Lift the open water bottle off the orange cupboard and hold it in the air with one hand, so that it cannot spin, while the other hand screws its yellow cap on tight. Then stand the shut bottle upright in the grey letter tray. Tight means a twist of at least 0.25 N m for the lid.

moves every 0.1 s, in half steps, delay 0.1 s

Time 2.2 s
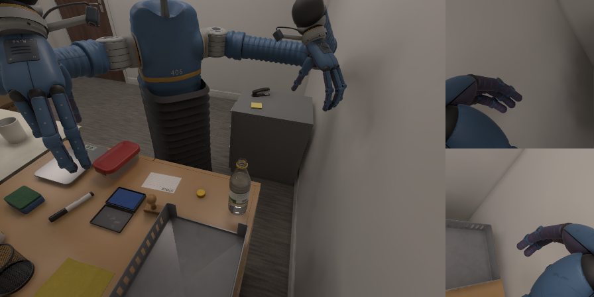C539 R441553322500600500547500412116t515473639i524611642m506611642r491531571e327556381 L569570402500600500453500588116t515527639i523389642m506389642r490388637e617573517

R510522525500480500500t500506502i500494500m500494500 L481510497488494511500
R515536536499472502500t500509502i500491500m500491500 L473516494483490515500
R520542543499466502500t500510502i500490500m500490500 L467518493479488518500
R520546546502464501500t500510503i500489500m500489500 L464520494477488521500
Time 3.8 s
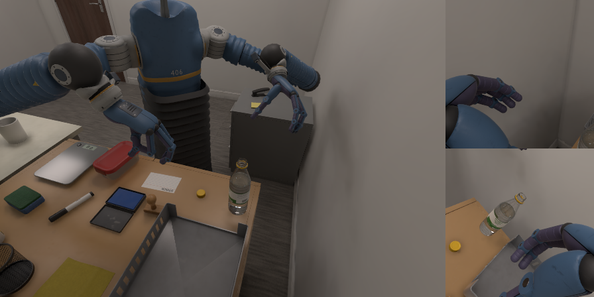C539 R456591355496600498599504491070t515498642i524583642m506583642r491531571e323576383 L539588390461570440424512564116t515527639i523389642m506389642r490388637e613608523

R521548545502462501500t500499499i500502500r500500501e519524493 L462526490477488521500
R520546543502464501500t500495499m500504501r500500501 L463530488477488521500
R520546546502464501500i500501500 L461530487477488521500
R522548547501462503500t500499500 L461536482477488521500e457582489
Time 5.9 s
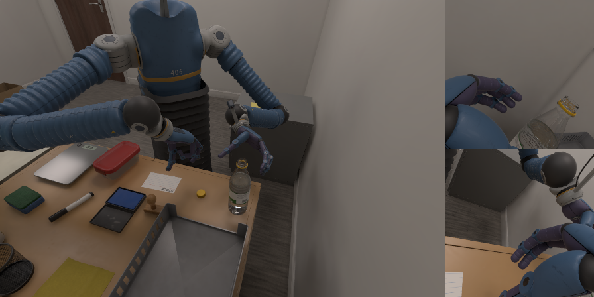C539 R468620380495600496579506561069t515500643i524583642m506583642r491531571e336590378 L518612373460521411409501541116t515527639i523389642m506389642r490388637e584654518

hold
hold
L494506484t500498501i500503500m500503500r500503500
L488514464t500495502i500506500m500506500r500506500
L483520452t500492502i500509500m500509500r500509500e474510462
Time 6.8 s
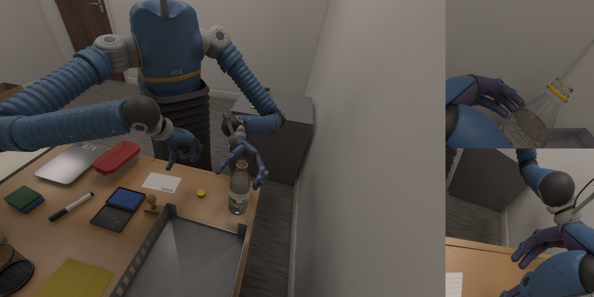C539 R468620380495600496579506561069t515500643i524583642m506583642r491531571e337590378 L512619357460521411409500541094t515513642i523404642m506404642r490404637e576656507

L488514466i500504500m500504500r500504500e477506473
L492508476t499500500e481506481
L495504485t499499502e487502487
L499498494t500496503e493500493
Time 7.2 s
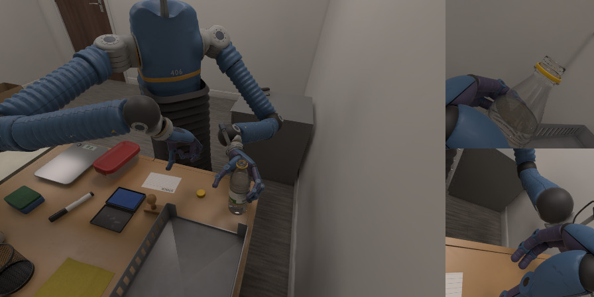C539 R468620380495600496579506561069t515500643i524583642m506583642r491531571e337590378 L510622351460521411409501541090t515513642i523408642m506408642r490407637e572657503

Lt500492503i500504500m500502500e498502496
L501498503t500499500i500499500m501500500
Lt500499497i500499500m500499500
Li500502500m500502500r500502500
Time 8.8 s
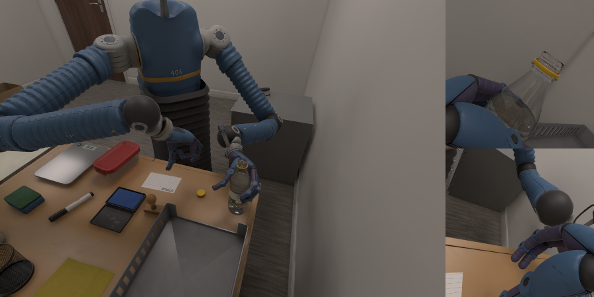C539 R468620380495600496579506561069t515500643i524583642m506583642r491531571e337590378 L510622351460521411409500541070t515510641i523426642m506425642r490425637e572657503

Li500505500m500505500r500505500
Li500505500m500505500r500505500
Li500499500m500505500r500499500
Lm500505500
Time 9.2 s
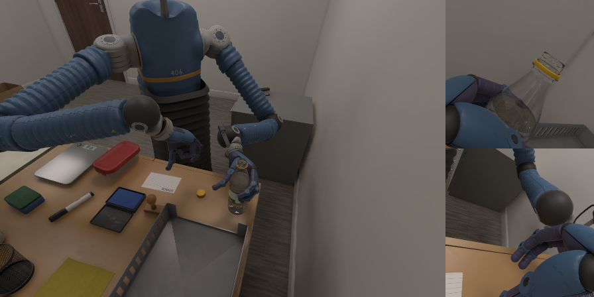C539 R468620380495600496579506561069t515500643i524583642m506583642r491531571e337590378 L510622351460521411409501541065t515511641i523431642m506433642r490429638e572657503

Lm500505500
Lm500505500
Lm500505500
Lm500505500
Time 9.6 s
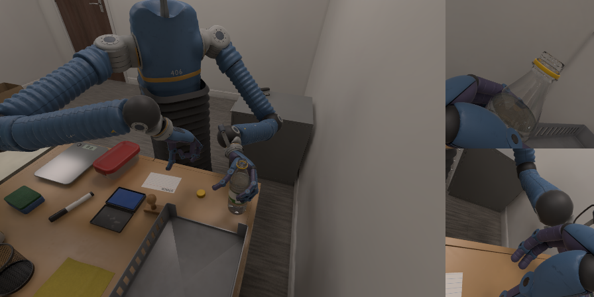C539 R468620380495600496579506561069t515500643i524583642m506583642r491531571e337590378 L510622351460521411409500541063t515511641i523428642m506438642r490427638e572657502

Lm500505500
Lt500496501i500502499m500501499r500501500
Lt500488503i500507498m500502498r500502499
Lt500480505i499510497m500504497r500503499
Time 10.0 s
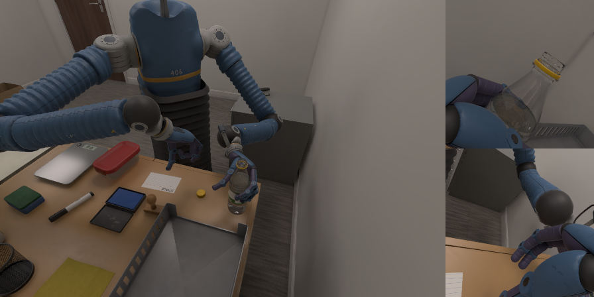C539 R468620380495600496579506561069t515500643i524583642m506583642r491531571e337590378 L510622351460521411409501541060t515510641i523429642m506441642r490427638e572657502

Lt500480505i499510498m500506498r500503499
Lm500507497r500504499
Lt500489502i499508499r500504499
Lr500504499
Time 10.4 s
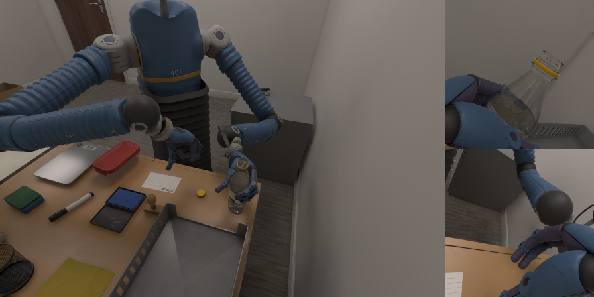C539 R468620380495600496579506561069t515500643i524583642m506583642r491531571e337590378 L510622351460521411409501541044t515497646i523435640m506443641r490429637e572657502

hold
hold
L501490503t499493500m500504499r500503500
L501484503
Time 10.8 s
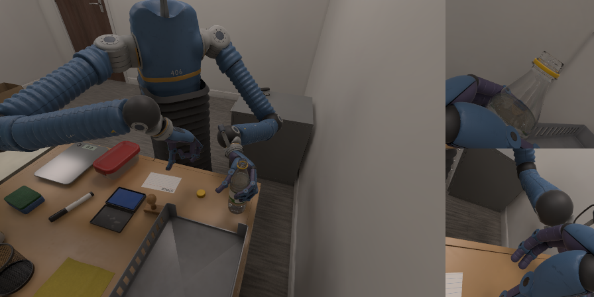C539 R468620380495600496579506561069t515500643i524583642m506583642r491531571e337590378 L510622351460521411409501541043t515497646i522436640m506443640r490430637e572657502

L502470501
L501460503e505484484
L500454504t501492501i500504499r500504499e509480482
L500456504e506482483
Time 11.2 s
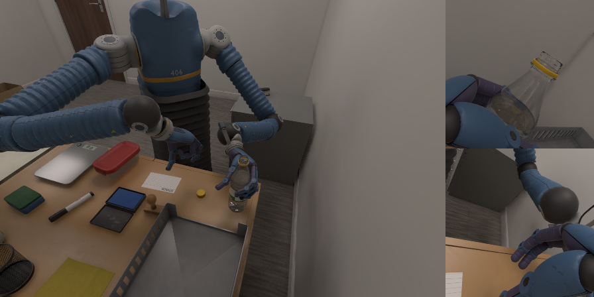C539 R468619380495600496579506561069t515500643i524583642m506583642r491531571e337590378 L510617351460521411409500541045t513499644i522436640m506443641r490431637e573655500

L501466503e504486486
L501474503e502488489
L501484503e502494494
Le500498496
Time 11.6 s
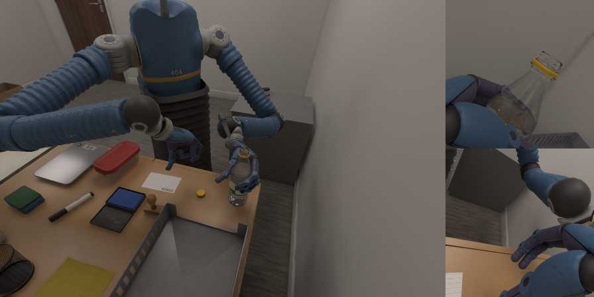C539 R468620380495600496579506561069t515500643i524583642m506583642r491531571e337590378 L510611351460521411409500541045t514499644i522435640m506443641r489431637e574653498

Lt501493501i500504500m499503499
hold
R504496500
R523500491 L505496510501494498500
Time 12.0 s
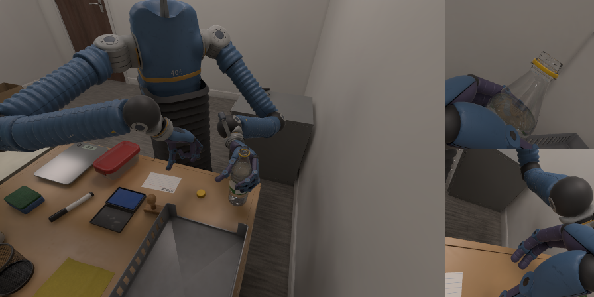C539 R468620380495600496579506561069t515500643i524583642m506583642r491531571e337590378 L510611351460520411409500541046t514500644i522434641m505443641r489431637e574653498

R546504477 L513496517501488498500
R566516464e568510479 L519496526501482498500
R572528458e572512480 L522494533500476496500
R554540471 L520494532500476496500
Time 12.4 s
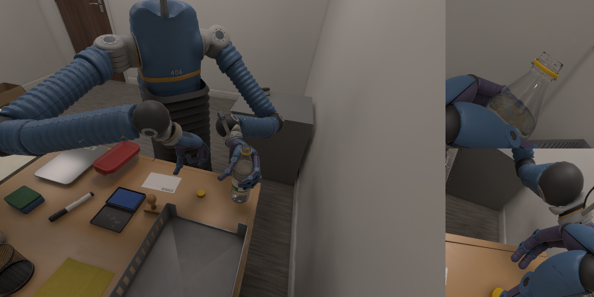C539 R479623374495600497579506561069t515500643i524583642m506583642r491531571e349592375 L514611354469521407405501532046t514500644i522434641m505443641r489431637e572656499

R529550485 L518496528501478498500e487512501
R510544495 L514494523501482498500e490506501
R504532500 L508494517501488498500e493504500
R502516504 L505496510501494498500m500502500r500502500e496504500
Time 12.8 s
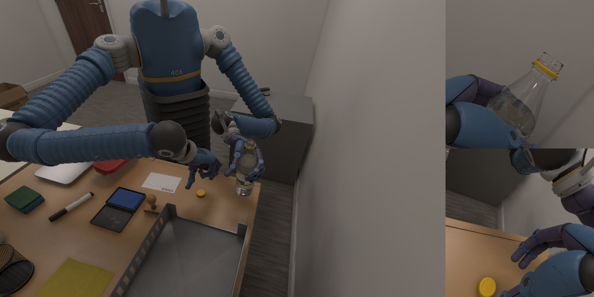C539 R484632370495600497579506561069t515500643i523583642m506583642r491531571e352596375 L518611359484522404402503517046t514500644i522434641m505443641r489431637e569658500

R501504503 Le498502499
hold
hold
hold
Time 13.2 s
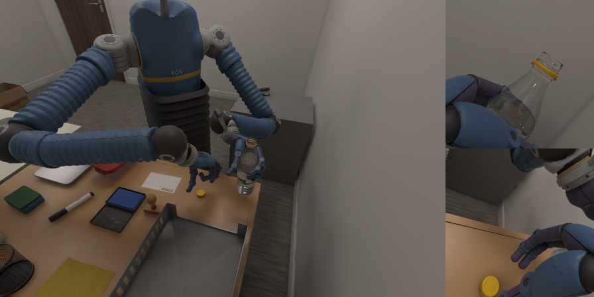C539 R485634370495600496579506561069t515500643i523583642m506583642r491531571e352596375 L518611360485522404401503516047t514500644i522434641m505443642r489431638e569658500

L501496503
R501496503
L501498503
hold
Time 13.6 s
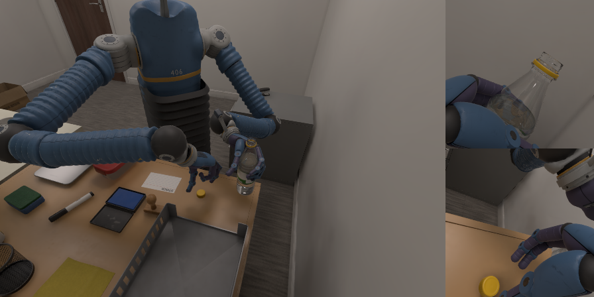C539 R485634370495600496579506561069t515500643i523583642m506583642r491531571e352596375 L518611360485522404401503516047t514500644i522434641m505443642r489431638e569658500

hold
hold
R501512503t500503500i500497500m500496500
R500530504t500504500i500495500m500495500
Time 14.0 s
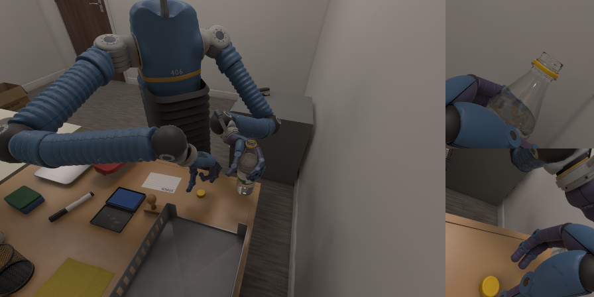C539 R485634370495600496579506561068t515500643i523583642m506583642r491531571e352597375 L518611360485522404401503516047t514500644i522434641m505443642r489431638e569658500

R500540504t500505501m500495500
R500538504t500505501i500495500m500495500 L499494502t501491502i500504500
R501532503t500505501i500495500m500495500
R501524503t500503501i500499500m500499500
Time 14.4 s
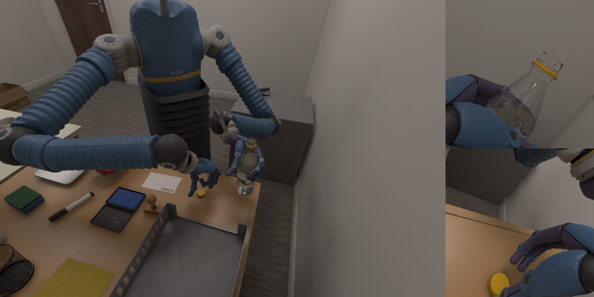C539 R484643370495600496579506561056t515506644i523577642m506576642r491531571e351601376 L518611360485522404401503516046t514499644i522434641m505443642r489431638e569658500

R501514503t500500499i500499500m500499500
R501506503t500499500m500499500
Rt500505501i500496500m500496499r500500498
Rt500501500i500499500m500499500r499500500
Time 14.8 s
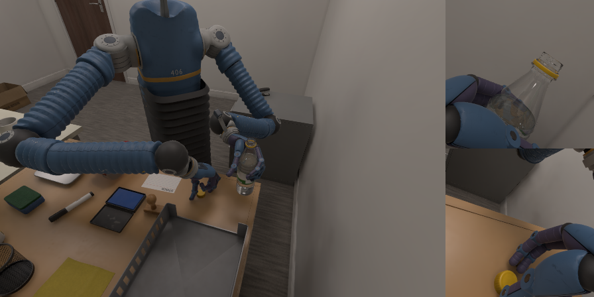C539 R484647370495600496579506561053t515507644i523575642m506574642r491531571e351602376 L518611360485522404401503516045t514498645i522433642m505443642r489431638e569658500

Rt500503500i500499500m500499500r499500500
Rt500498499m500501500r500500501
Rt500501500i500498500m500498500
Rt500503500i500495500m500495500
Rt500505500
Rt500505500i500495500m500495500
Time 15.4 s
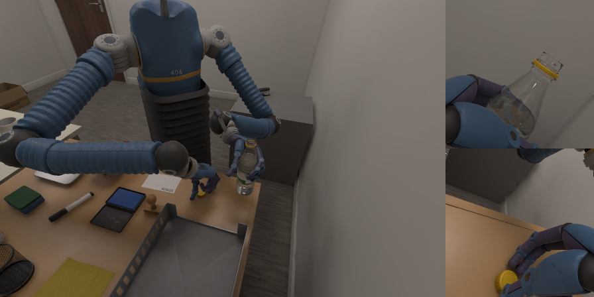C539 R484647370495600496579506561042t515512644i523570642m506569642r491531570e351602376 L518611360485522404401503516045t514498645i522433642m505443642r489431638e569658500

Rt499505500i500495500m500495500
Rt499505500m500495500
Rt500505500i500495500m500495500
Rt500505500i500495500m500495500
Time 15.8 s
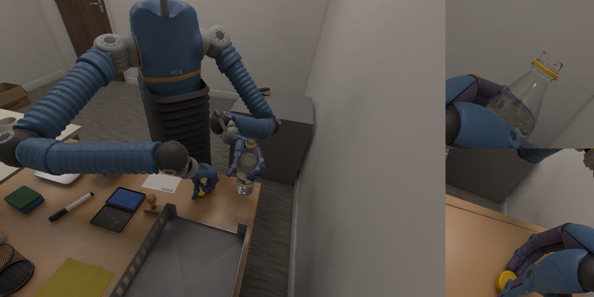C539 R484647370495600496579506561032t515518644i524565642m506564642r491531570e351602376 L518611360485522404401503516045t514498645i522433642m505443642r489431638e569658500

Rt500501500i500499500m500499500
Rt500506501i500498499m500498499r500500499 Lm501501500r500502500
Rt500512501i499496498m500496498r500500496
Rt501515500i499494498m500494497
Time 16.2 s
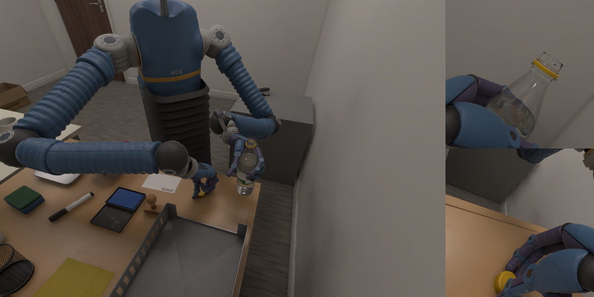C539 R484646370495600496579506561029t515520645i524564642m506563642r491531570e351602376 L518611360485522404401503516045t514498645i522433642m506442642r489431638e569658500

Rr500500496
R501498503t501513500i499493498r500501496
Rm500494498
Rr500501497
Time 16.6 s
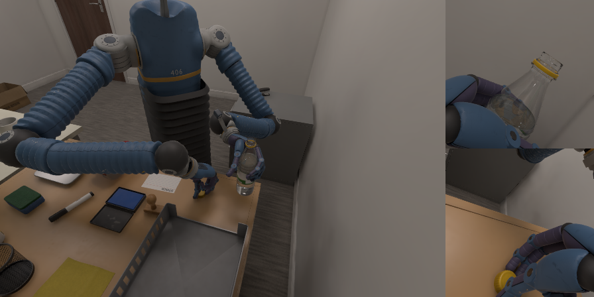C539 R484647370495600496579506561027t514521644i524564642m506562642r491532564e351602376 L518611360485522404401503516045t514498645i522433642m506442643r489431638e569658500

Rr500501497
R501496503
R501482503500496500500r500501497
R501466503500494500500
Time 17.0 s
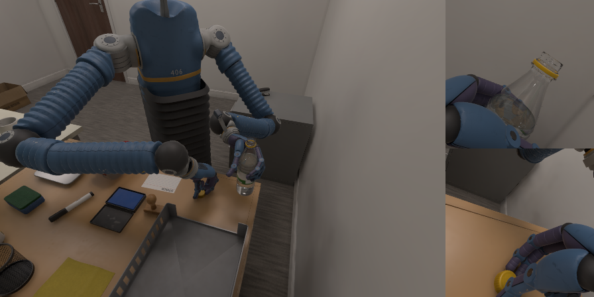C539 R484646370495600496579506561027t514521645i524564642m506563642r491533561e352602376 L518611360485522404401503516045t514498645i522433642m506442643r489431638e569658500

R502444501500490500500r500501498e513478491
R501428503500486500500e517470487
R503408502500480500500t502512500r500502499e526464486
R506398502500476500500e534462484
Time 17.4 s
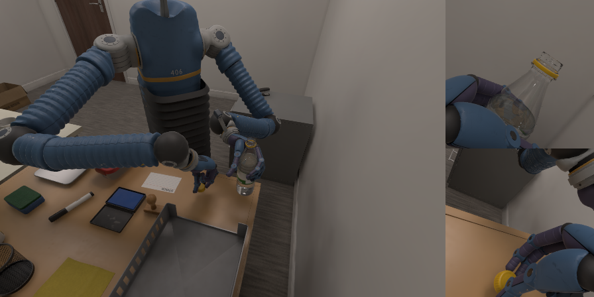C539 R485634370496600496573506568027t514521645i524564642m506563642r491534559e354596374 L518611360485522404401503516045t514498645i522433642m506442643r489431638e569658500

R512390500500470500500
R515394502499466502500
R519394503499462502500 L502496504
R522392502500460500500e570452483
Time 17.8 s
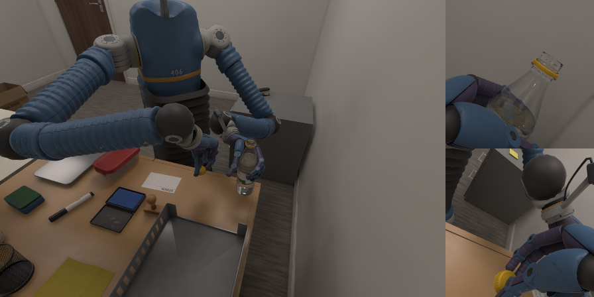C539 R488609370497600495552506585027t515521644i524564642m506562642r491536558e365587370 L518611360485522404401503516045t514498645i522433642m506442643r489431638e569658500

R521392501500458500500e571448486
R522392500499458502500e576448489
R526394500499458502500e581442492
R535400501499456502500e579414496
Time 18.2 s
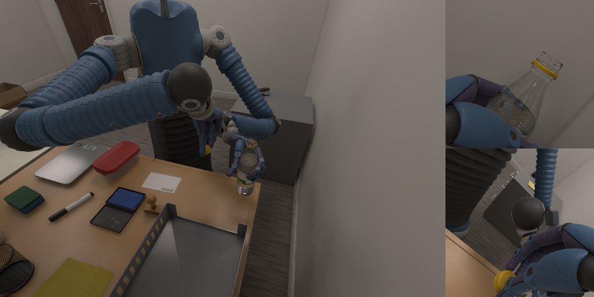C539 R492590370499600494528506596027t515521644i524564642m506562642r491536558e379575368 L518611360485522404401503516045t514498645i522433642m506442643r489431638e569658500

R553412498499454502500e584386502
R573430497499454502500e598378510
R590458496500458500500e607398518
R597482493498464499500e614420525 Le501498498
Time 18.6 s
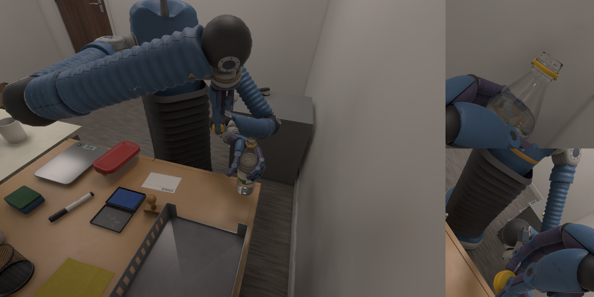C539 R507573368501600495491505599027t515521644i524564642m506562642r491536558e398551370 L518611360485522404401503516045t514498645i522433642m506442643r489431638e569659500

R587500494498470499500e604448526
R568506498497476498500e582460524
R538526500497484498500t500512501e551480513
R517532499498490496500e523496505 Lt502493501m499502499
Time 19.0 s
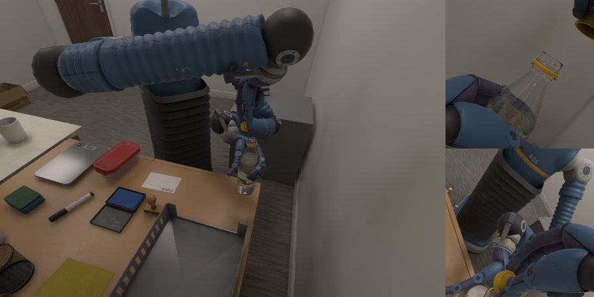C539 R522576367502600494473506596027t515521644i524564642m506562642r491536558e414541375 L518612360485522404401503516045t514498645i522433642m506442643r489431638e569659500

R504524500498494496500 L497490501
R499522502499496497500
R499508502
R498500503498500499500
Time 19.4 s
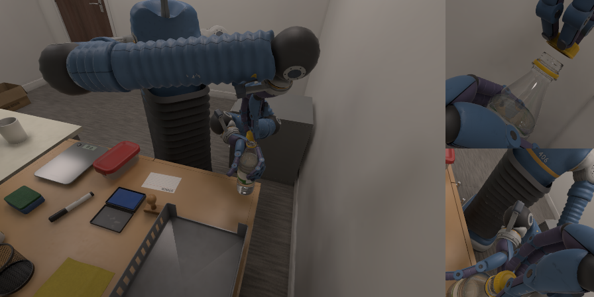C539 R523581367504600494470507595027t514521645i524564642m506562642r491536558e415542374 L518611360485522404401503516045t515498645i522433642m505442642r489431638e569658500

hold
hold
L499496502
hold
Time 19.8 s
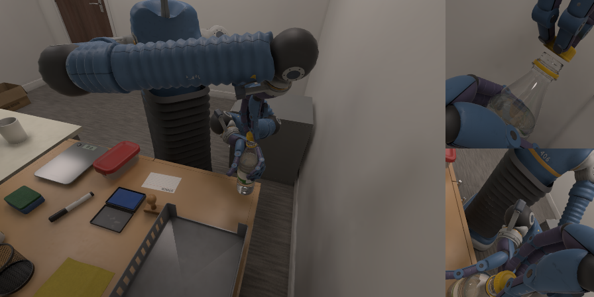C539 R523581367504600493470508595027t514521645i524564642m506562642r491536558e414542374 L518611360485522404401503516045t515498645i522433642m505442642r489431638e569658499

R497498501
hold
R496496502
hold
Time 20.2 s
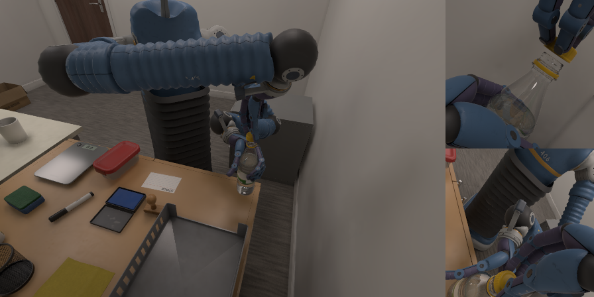C539 R523581367504600493470508595027t514521645i524564642m506562642r491536558e414542374 L518611360485522404401503516045t515498645i522433642m505442642r489431638e569658500

hold
hold
R505498496509500508500
R508500491519500515500 Lt500492501i500506499r500502500
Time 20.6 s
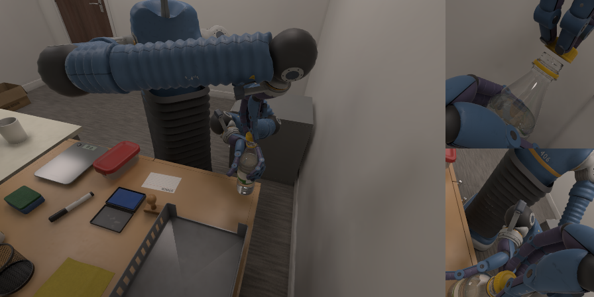C539 R523581367504600494470507595027t514521645i524564642m506562642r491536558e416543375 L518611360485522404401503516045t515498645i522433642m505442642r489431638e569658500

R510506492517500514500e549512512
R504504498511500509500e533494512
R495498504
R492494509498500499500
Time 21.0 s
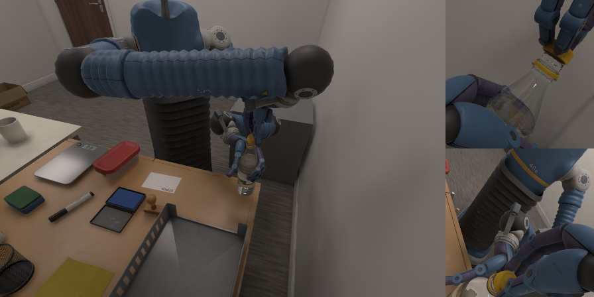C539 R524582366495600505470494595027t514521645i524564642m506562642r491536558e421542376 L519611360485522404401503516045t514498645i523433642m505442642r489431638e569657500

R490504508490500494500
R493502507484500488500
R495498504484500488500
R496498502489500491500
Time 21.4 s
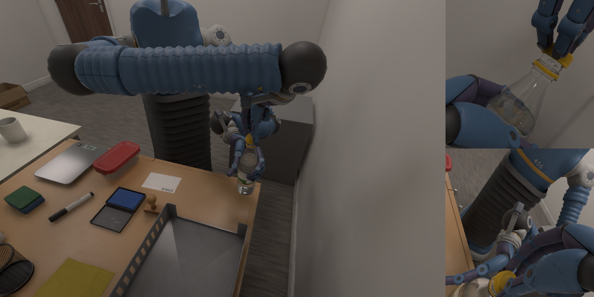C539 R523583367501600496470505595027t514521645i524564642m506562642r491536558e416541375 L518611360485522404401503516045t514498645i523433642m505442642r489431638e569658500

R499498502
hold
hold
hold
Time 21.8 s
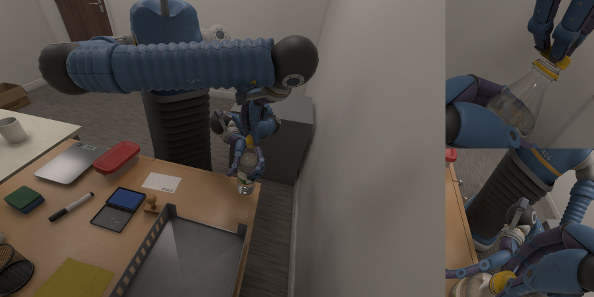C539 R523583366503600494470507595027t514521645i524564642m506562642r491536558e415541375 L518611360485522404401503516045t514498645i523433642m505442642r489431638e569658500

R498500503t502515500i499492498m500493498
R498504503499500497500t503523499i498489497m500490496 Lt502490501i499507498m500503499r500503500
Rt503524499 Lt502489501i499509498m500504499
R497498501500502500500t502525498i498488496m500489495
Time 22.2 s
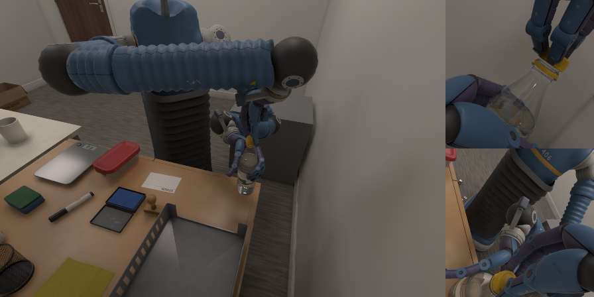C539 R523584367504600494470507595026t515522645i524563642m506562642r491536558e414542374 L518612360485522404401503516045t514498645i522434641m505442642r489432639e569658500

R497498501499512502500m500489496e500500500 Li500507499r500504499
R499498502499526502500t502524499
R499500502500544500500e475502494
R497496501500560500500
